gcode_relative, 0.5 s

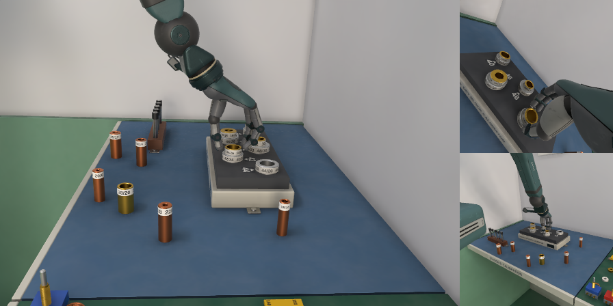R 663 -112 90, 0 0 -100, 98 -20 0, 38, tips 15 20 125, 23 73 125, 7 73 125. Camera 284 -807 356, 45 83 -34, 89 -46 5

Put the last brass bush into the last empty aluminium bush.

G91 G1 X-74.4 Y-10.1 Z12.7 A0.1 B-0.2 C-2.8 S37.0
